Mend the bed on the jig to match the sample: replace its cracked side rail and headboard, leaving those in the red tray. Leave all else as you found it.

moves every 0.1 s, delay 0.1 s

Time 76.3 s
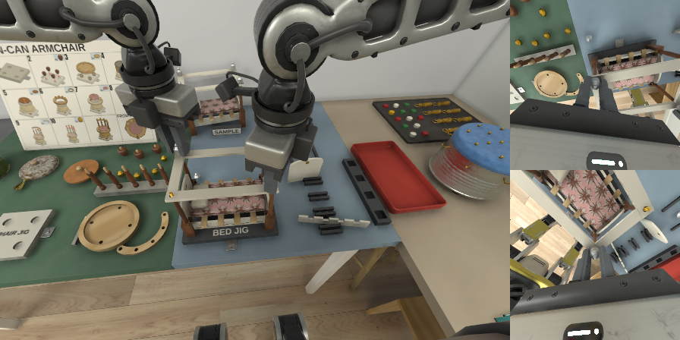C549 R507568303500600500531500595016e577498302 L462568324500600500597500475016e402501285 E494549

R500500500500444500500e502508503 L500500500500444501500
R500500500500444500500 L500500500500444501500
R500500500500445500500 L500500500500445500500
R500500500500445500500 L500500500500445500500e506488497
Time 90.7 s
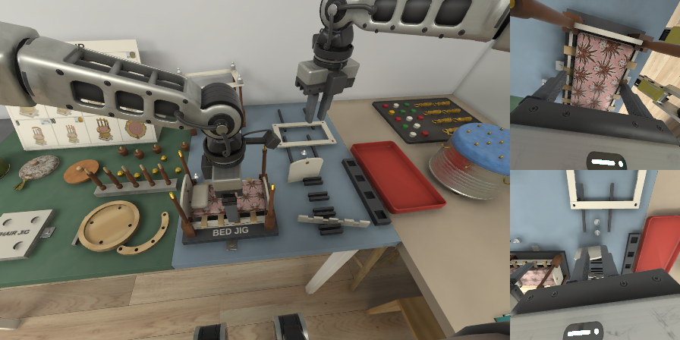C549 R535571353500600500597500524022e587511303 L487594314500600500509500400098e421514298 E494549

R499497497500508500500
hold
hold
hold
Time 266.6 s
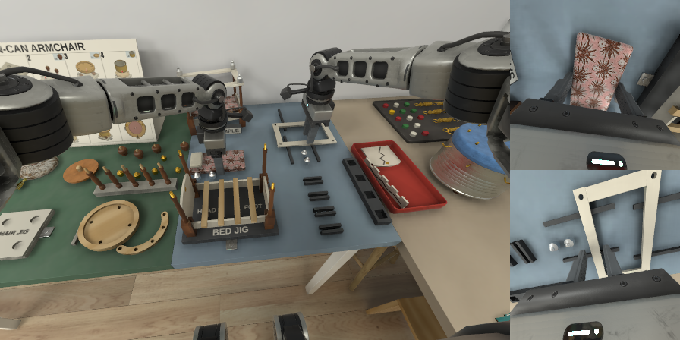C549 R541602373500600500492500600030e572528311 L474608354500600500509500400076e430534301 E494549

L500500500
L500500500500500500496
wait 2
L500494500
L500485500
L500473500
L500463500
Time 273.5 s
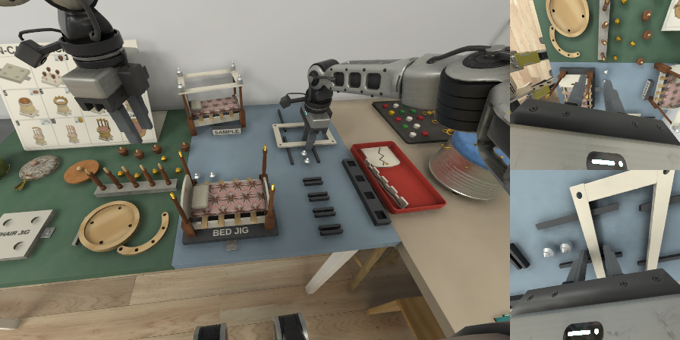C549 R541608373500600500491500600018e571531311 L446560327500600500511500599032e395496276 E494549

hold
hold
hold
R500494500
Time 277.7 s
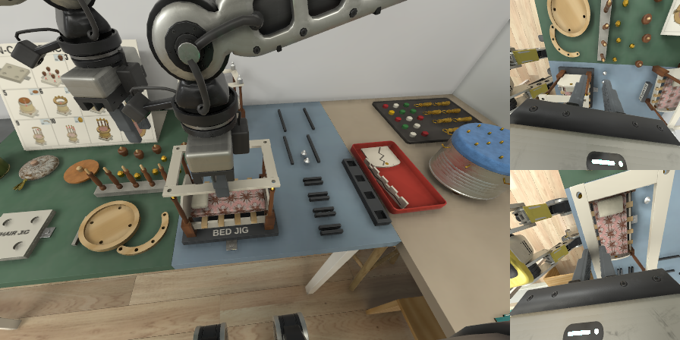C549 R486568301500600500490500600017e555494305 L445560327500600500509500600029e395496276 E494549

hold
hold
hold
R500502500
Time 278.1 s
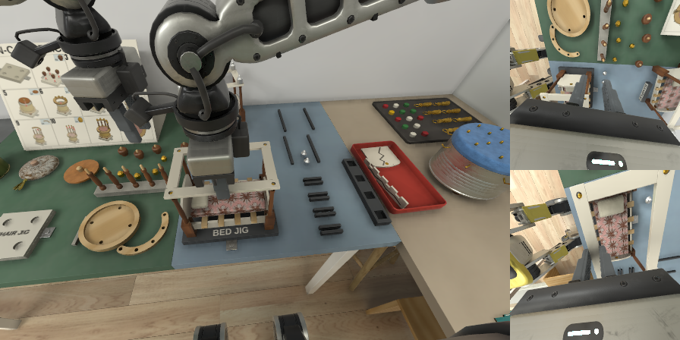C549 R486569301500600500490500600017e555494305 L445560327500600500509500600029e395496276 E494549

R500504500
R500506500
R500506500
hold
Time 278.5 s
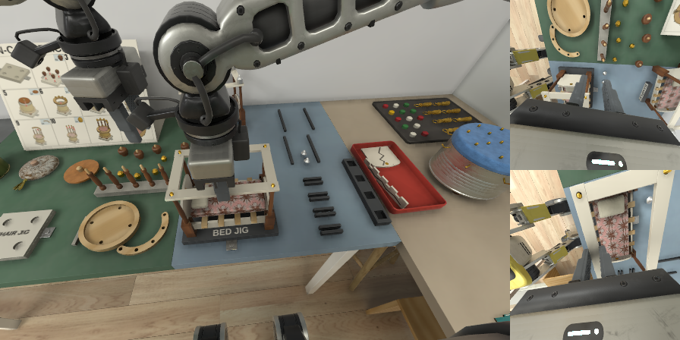C549 R486571301500600500490500600017e554495305 L445560327500600500509500600029e395496276 E494549

hold
hold
R500500500500500500515 L503500502500505500500
R500499500 L508501504500512500500
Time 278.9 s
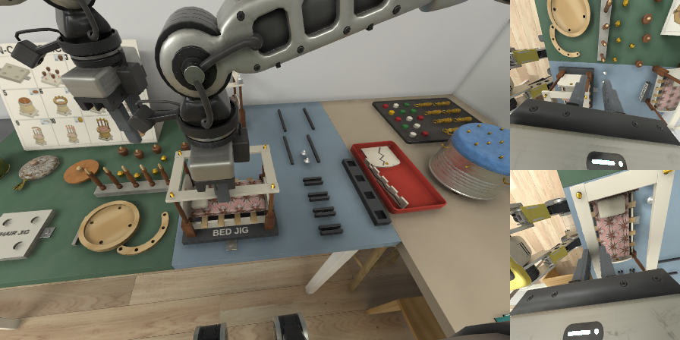C549 R486571301500600500490500600018e554495306 L445560327500600500510500600029e395496276 E494549

R500494500 L515502508500524500500
R501488500 L521503512500534500500
R501479501500501500500 L526504514500542500500
R502473502500502500500 L529504516500547500500
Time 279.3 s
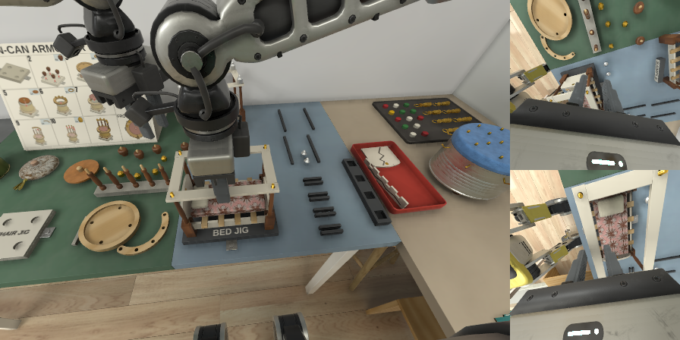C549 R486568301500600500491500600032e555494305 L453561331500600500549500587029e400498281 E494549

R507479508500506500500 L529504516500548500500e525507520
R515489516500512500500 L528505516500547500500e525507518
R524497525500519500500 L525512514501541500500
R531501532500525500500 L520520511501532500500
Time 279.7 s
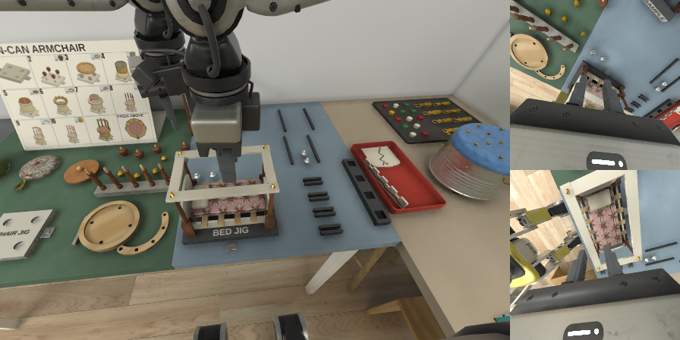C549 R490560306500600500504500600032e560491303 L465563338500600499594500535029e411501290 E494549

R534502536500528500500e529501495 L512532507500520499500
R535503537500528500500e527501494 L506543503500510499500
R535505536500529500500 L502550501500504500500
R535508536500530500500 L500550500
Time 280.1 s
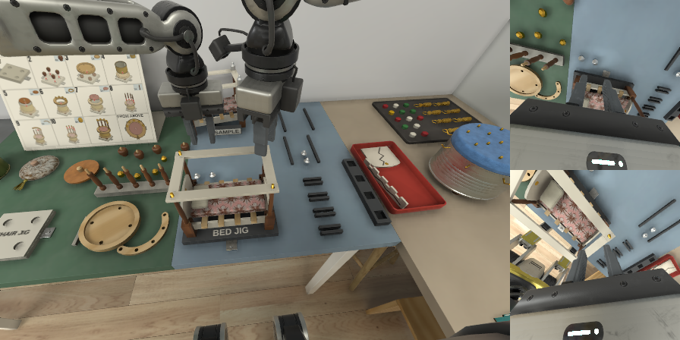C549 R506561321500600500545500590032e572492301 L470579340500600500600500509029e416509295 E494549

R535513536500530499500 L499546500
R533518535500530499500 L500540500
R532523533500530500500 L500529500
R531526532500529500500 L500517500
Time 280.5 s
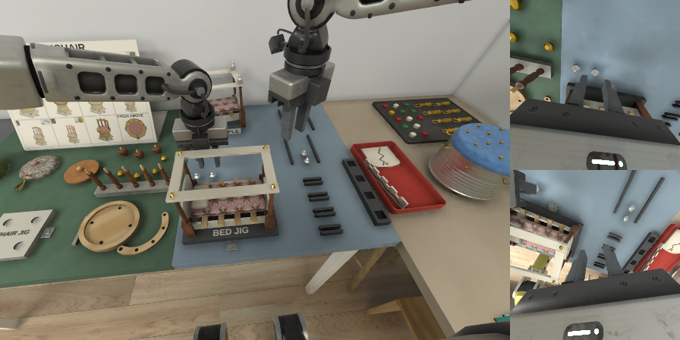C549 R521568336500600499580500560032e580496300 L470598340500600499600500509029e417519297 E494549

R530527531501529499500e505512503 L500507500
R528529530501528499500e502512504 L499502500
R524535525500523500500e503522507
R518541518500517500500e504529508 L500500500
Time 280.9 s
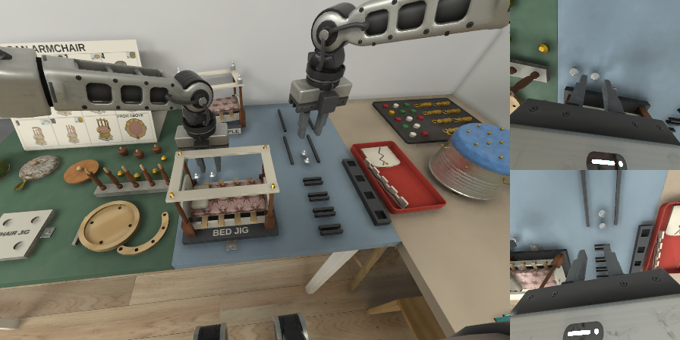C549 R534580349500600500598500521032e583502302 L470601341500600500600500509029e418522298 E494549

R509543510501510500500
R503540503
R500529500
R500517500
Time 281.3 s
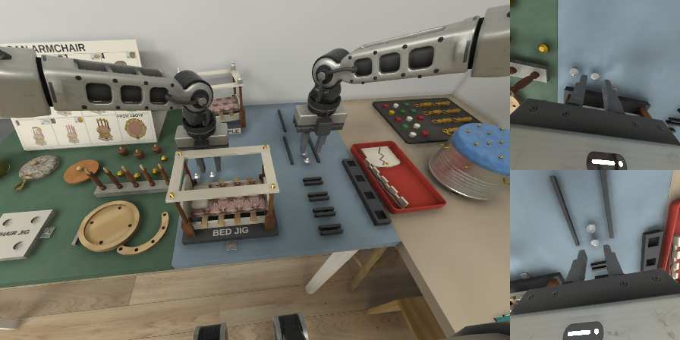C549 R538598353500600500600500509032e583514305 L470601341500600500600500509029e418522298 E494549

R500508500
hold
hold
hold
R500503500 L500503500
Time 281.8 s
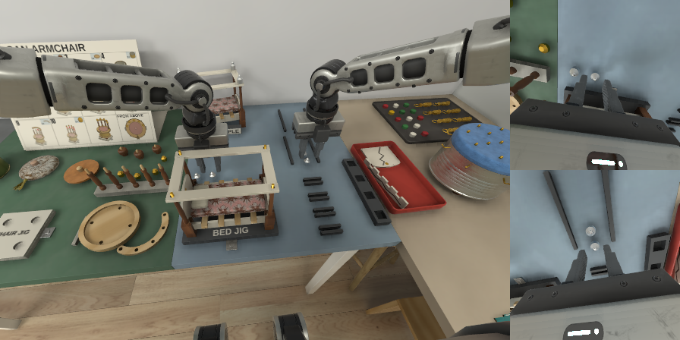C549 R538601353500600500600500509032e583516306 L470601341500600500600500509029e418522298 E494549

R500507500 L500507500
R500513500 L500514500
R499517500 L500517500
R500515500 L500515500
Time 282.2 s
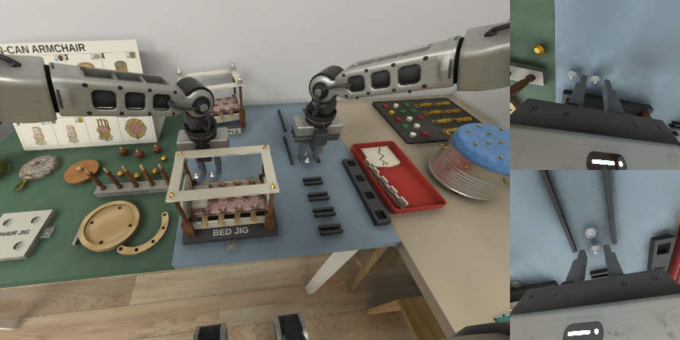C549 R537605353500600500600500509032e582518306 L470606341500600500600500509029e418524298 E494549

R500510500 L500510500
hold
L500501500
R500500500500500500468 L500500500501500500471
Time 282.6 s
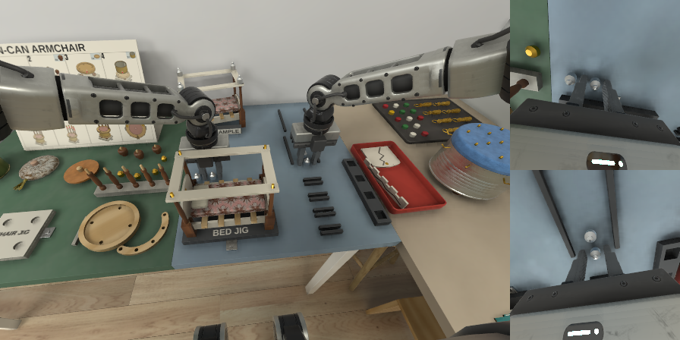C549 R537609353500600500600500509032e582520307 L470609340500600500600500509029e419526299 E494549

hold
L500500500500500500500
hold
hold
hold
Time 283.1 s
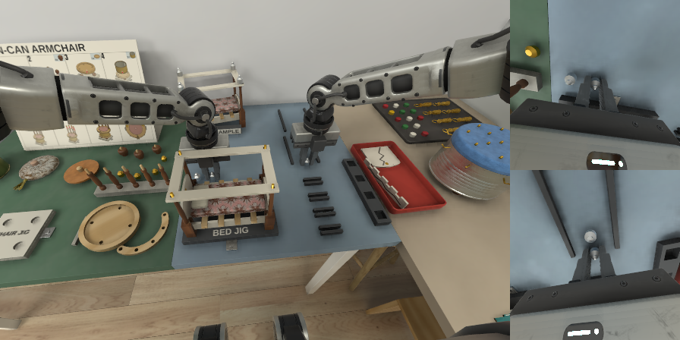C549 R537609353500600500600500509016e582520307 L470609341500600500600500509016e419526298 E494549

R500493500500497500500 L500494500
R500485500500492500500 L500486500
R499471498500483500500 L500474500
R497461495500473500500 L500464500e497478497
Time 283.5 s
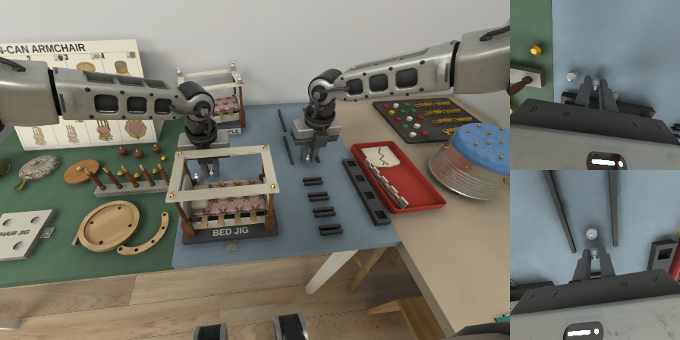C549 R537605353500600500598500518016e582519306 L470605340500600500600500509016e418525298 E494549

R493457488500461500500 L500455500
R489459481500453500500 L500451500500498500500
R486463477500449500500 L500449500500491500500
R486466476499448500500 L500450500499482500500
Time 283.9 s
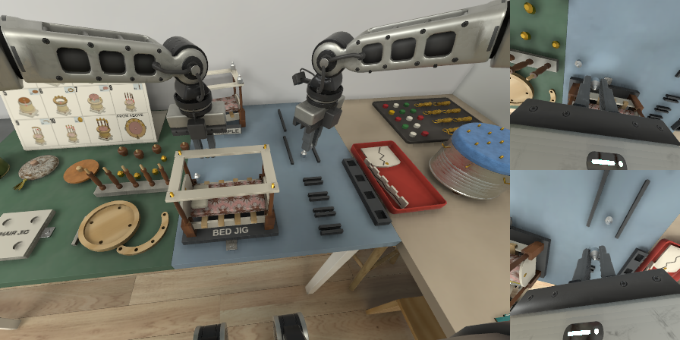C549 R534586347500600501570500571016e586511303 L470585341500600501599500512016e416514296 E494549

R485468475499448500500 L500452500499469500500
R485468475500448500500 L499454499500458500500
R485468475500447500500e500487495 L497462494500453500500e500473490
R485470474499447500500e498487496 L495472489500452500500
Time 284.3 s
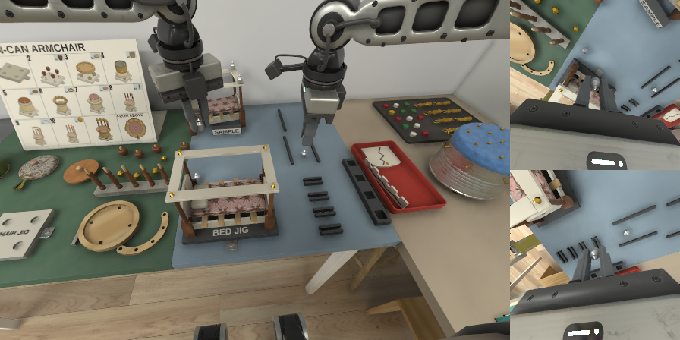C549 R527572336500600501498499600016e589506300 L470564340500600500581500559016e416503293 E494549

R483474472499448499500e497490498 L491485483500452500500
R482479470500448500500e496494500 L489494477499451500500
R480486467500448500500e494494501 L488498475499452500500
R479491464500448500500 L489499476500455500500
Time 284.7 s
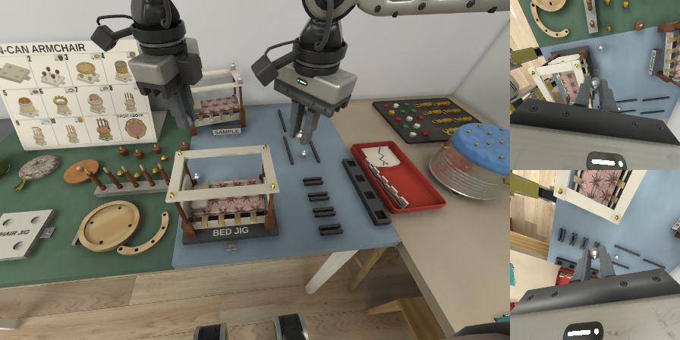C549 R519561323500600500427500569016e588502299 L466559332500600500521500598016e412494287 E494549

R478494463500448500500 L491500481500462500500
R479496464499450500500 L493502486499472500500
R482497470499458500500 L496506492499484500500
R486499477499468500500e487498505 L499509496500493500500
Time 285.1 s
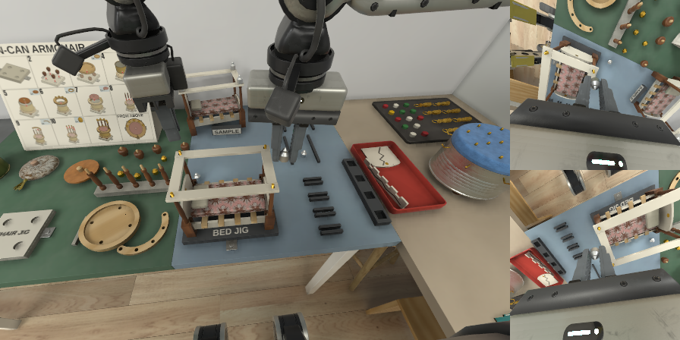C549 R510559308500600500400500500016e583501301 L462559324500600500471500596016e407490281 E494549

R492504486500480500500
R496508494500491500500 L500502500
R499507498 L500500500500500500500
L500500500
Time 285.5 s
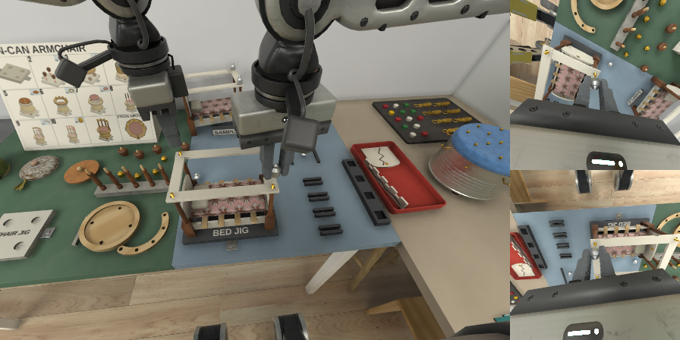C549 R507561302500600500403500474016e579501303 L462561324500600500468500595016e406490281 E494549

L500500500
R500500500500500500500
hold
R500505500 L500505500
R500509500 L500509500
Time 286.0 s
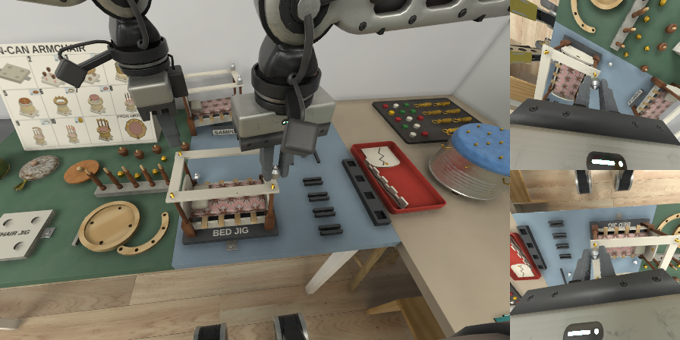C549 R507562302500600500403500474016e579502303 L462562324500600500468500595016e406490281 E494549

R500512501 L500512500
R500512500 L500512500
R500509500 L500510500
R500506500 L500506500
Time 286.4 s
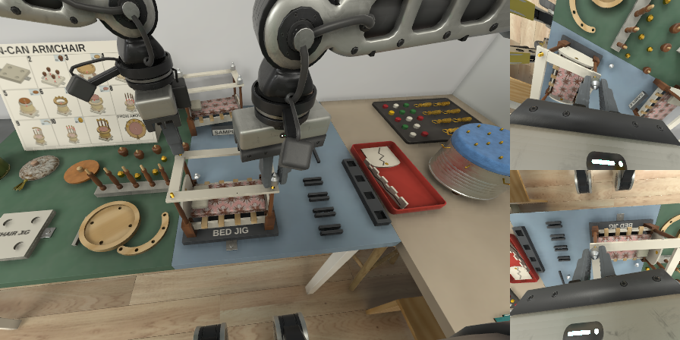C549 R507567302500600500403500474016e578504304 L462567324500600500468500595016e406492282 E494549

R500505500 L500505500
R500505500 L500505500
R500503500
L500501500
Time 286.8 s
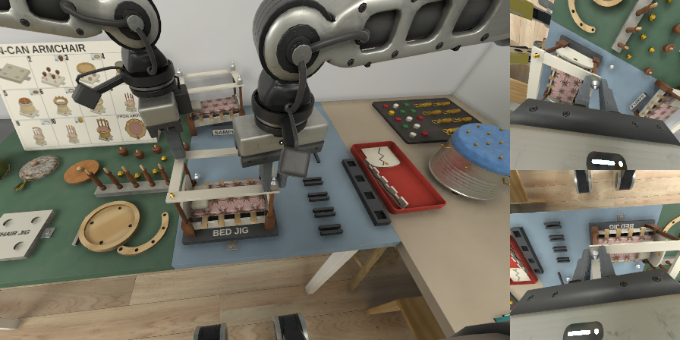C549 R507569303500600500403500474016e578505305 L462569324500600500468500595016e406493283 E494549

hold
hold
R500501500500511500500 L500501500500510500500
R500501500500523500500 L500501500500523500500
R500501500500537500500e499491497 L500501500500538500500
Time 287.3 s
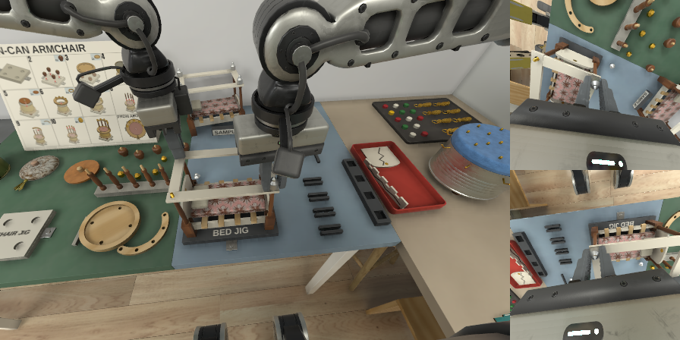C549 R507569303500600500401500485016e578505305 L462569324500600500478500598016e406493283 E494549

R500501500500549500500 L500501500500549500500
R500501500500555500500 L500501500500554500500
R500501500500556500500e498489496 L500501500500556500500
R500501500500555500500 L500501500500556500500
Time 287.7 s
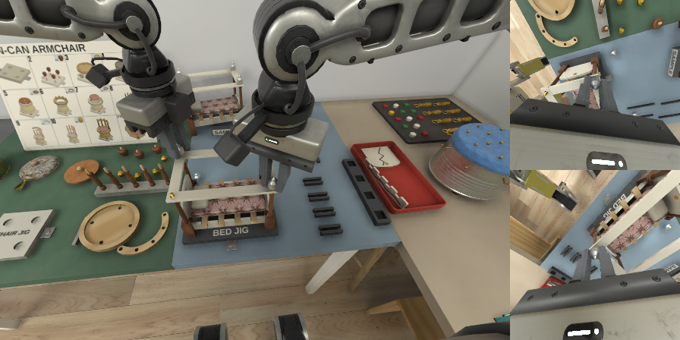C549 R507569303500600500416500555016e578502304 L462569324500600500549500587016e404497284 E494549

R500501501500555500500 L500501500500555500500e497508502
R500501501500556500500 L500501500500555500500
R500501500500556500500e497488495 L500501500500556500500
R500501500500555500500 L500501500500556500500
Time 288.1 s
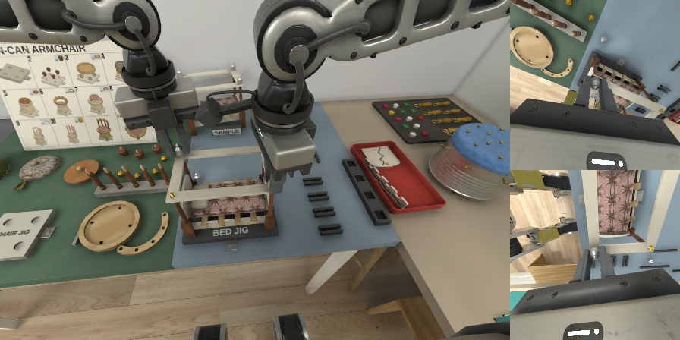C549 R506569303500600500485500599016e577497302 L462569324500600500597500522016e402501285 E494549

R500501500500555500500e496485493 L500501500500555500500
R500501500500556500500 L500501501500555500500
R500501500500556500500 L499501501500556500500e498506501
R500501500500555500500 L499501500499556500500
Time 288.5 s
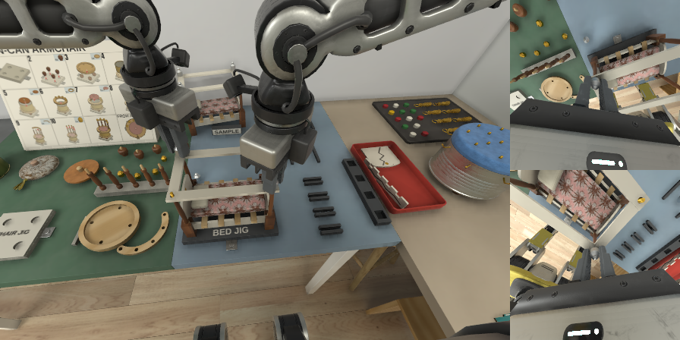C549 R507569303500600500563500577016e575490299 L462569324500600500582500442016e401505286 E494549

R500501500500555500500 L500501500500555500500
R500501500500555500500e492484491 L500501500500555500500
R500501500500555500500 L500501500500555500500
R500501500500556500500 L500501500500555500500
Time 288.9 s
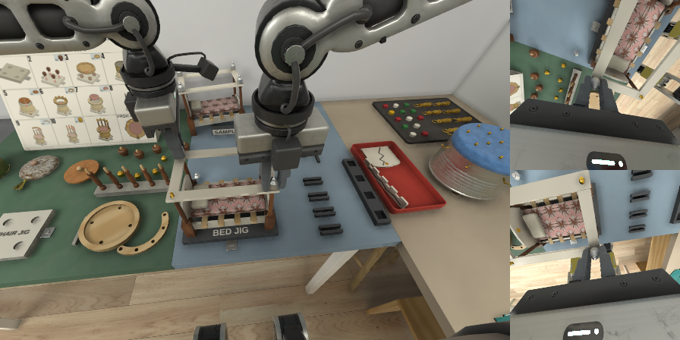C549 R507569303500600500600500505016e572484296 L462569324500600500512500401016e400508286 E494549

R500501500500556500500 L500501500500556500500e500504501
R500501500500555500500 L500501500499556500500
R500501500500555500500e486482486 L500501500499555500500
R500501500500555500500 L500501500500555500500
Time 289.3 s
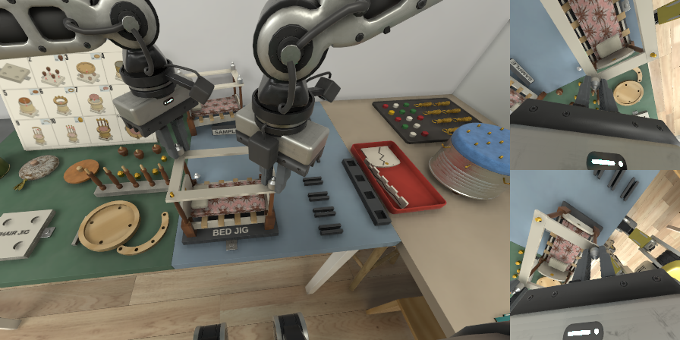C549 R507569303500600500563500422016e566475289 L462569324500600500427500432016e400511287 E494549

R500501500500553500500 L500501500500554500500
R500501500500543500500 L500501500500543500500
R500501500500530500500 L500501501500530500500
R500501500500516500500 L500501500500516500500
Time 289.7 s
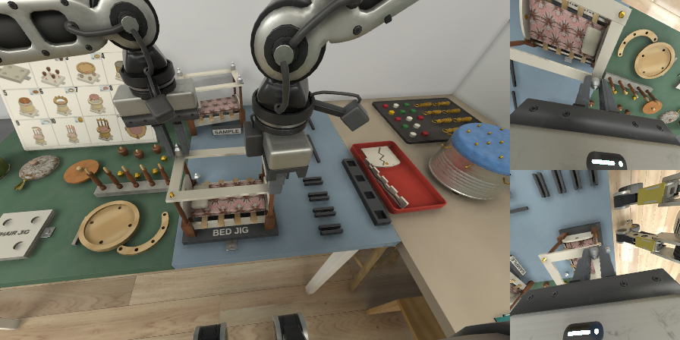C549 R507569303500600500508500400016e562470285 L462569324500600500401500485016e400514287 E494549

hold
hold
hold
R499501500500499500511 L500501501499500500510
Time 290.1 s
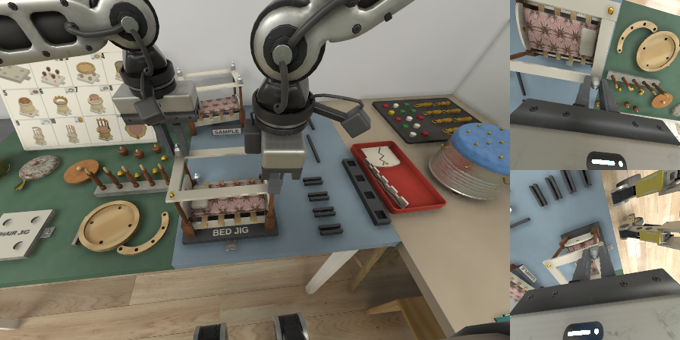C549 R507569303500600500498500400016e560469284 L462569324500600500400500494016e399514287 E494549

hold
hold
R500499500
R500499500500494500500 L500499500501494500500e500495499
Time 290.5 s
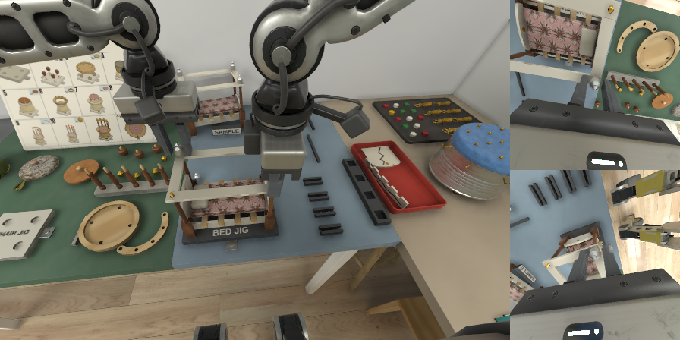C549 R506569302500600500499500400027e560469284 L462569324500600500400500494026e400514287 E494549

R500500500500484500500 L500500500501484500500
R500500500500470500500 L500500500500470500500
R500500500500456500500 L500500500500456500500
R500500501500448500500 L500500500500448500500
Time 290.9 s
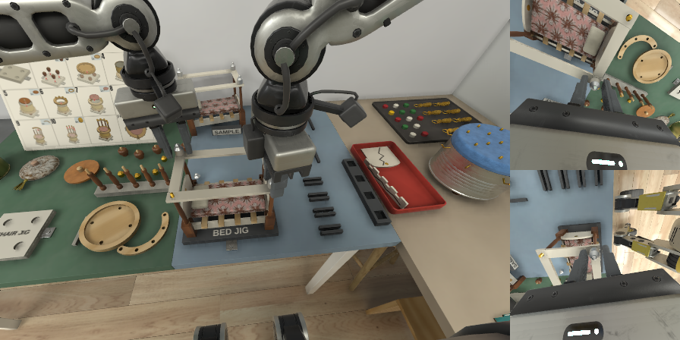C549 R506569302500600500532500405027e563471286 L462569324500600500408500462026e400513287 E494549

R500501501500445500500 L500500500500445500500e501491498
R500500500500445500500 L500500500500444500500
R500500499500445500500 L501499500500444500500
R500500500500444500500 L500500500500445500500
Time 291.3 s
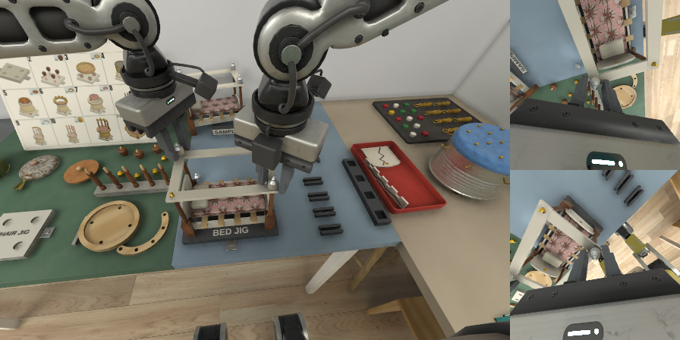C549 R506569303500600500591500459027e569479292 L462569324500600500466500406026e400510287 E494549

R500500500500444500500e507514509 L500500500500445500500
R500500500500445500500 L500500500500444500500
R500500500500445500500 L500500500500444500500e502491498
R500501500500445500500 L500500500500445500500
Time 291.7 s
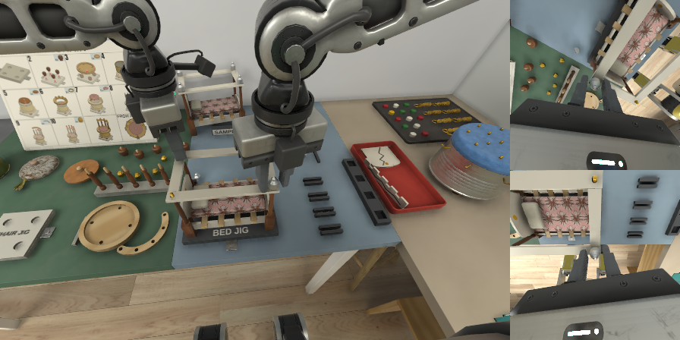C549 R507569303500600500591500541027e573486297 L462569324500600500547500412026e401508286 E494549

R500501500500445500500 L500500500500445500500
R500500500500445500500e505512506 L500500500500445500500
R500500500500445500500 L500500500500444500500
R500500500500444500500 L500500500500444500500
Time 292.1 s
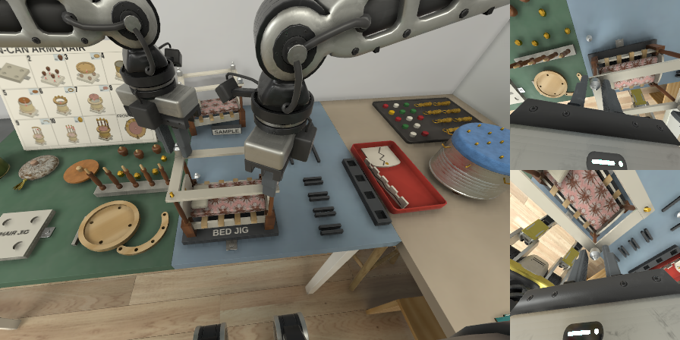C549 R506569303500600500532500595027e575492300 L462569324500600500597500475026e401504286 E494549

R500500500500444500500e504511505 L500500500500445500500e503489498
R500500500500445500500 L500500500500445500500
R500500500500445500500 L500500500500445500500
R500501500500445500500e503511504 L500500500500445500500
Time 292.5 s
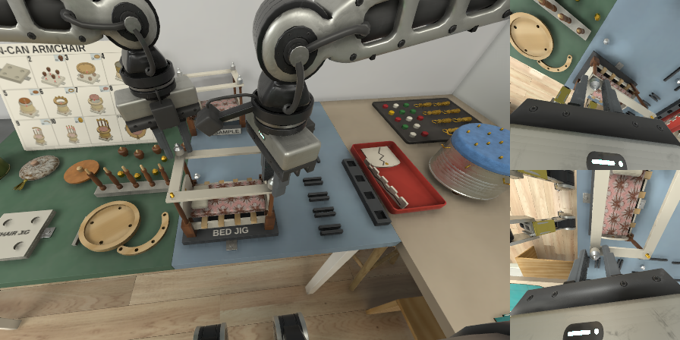C549 R507569303500600500451500587027e577498302 L462569324501600500583500555026e403501285 E494549

R500500500500445500500 L500500500500444501500
R500500499500444500500 L500500499500444500500
R500500500500444500500e501509503 L500500500500445500500e506488497
R500500500500451500500 L500500500500452500500
